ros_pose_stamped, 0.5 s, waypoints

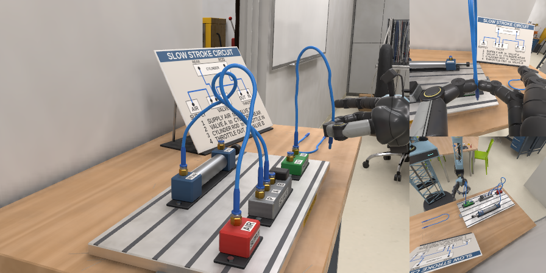R 638 167 124, 85 -49 -21, -48 -87 7, 0, tips 0 -13 158, 30 95 176, 0 9 160, -30 95 177. Base. Camera 783 1074 319, 14 -96 -24, -99 -14 0
pose: {position: {x: 0.6376, y: 0.1672, z: 0.1238}, orientation: {x: 0.759, y: -0.173, z: 0.600, w: 0.185}}
gripper: {position: 0.0000}
thumb: {thumb_x: 0.0000, thumb_y: -0.0131, thumb_z: 0.1578}
index: {index_x: 0.0303, index_y: 0.0945, index_z: 0.1764}
middle: {middle_x: 0.0000, middle_y: 0.0090, middle_z: 0.1601}
ring: {ring_x: -0.0303, ring_y: 0.0945, ring_z: 0.1767}
base: {forward: 0.0000, left: 0.0000, turn_left: 0.000}

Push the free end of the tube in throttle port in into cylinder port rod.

pose: {position: {x: 0.6465, y: 0.0813, z: 0.1441}, orientation: {x: 0.826, y: -0.071, z: 0.548, w: 0.114}}
thumb: {thumb_x: 0.0000, thumb_y: -0.0041, thumb_z: 0.1528}
index: {index_x: 0.0303, index_y: 0.0941, index_z: 0.1759}
middle: {middle_x: 0.0000, middle_y: -0.0060, middle_z: 0.1511}
base: {forward: -0.0003, left: 0.0000, turn_left: 0.000}
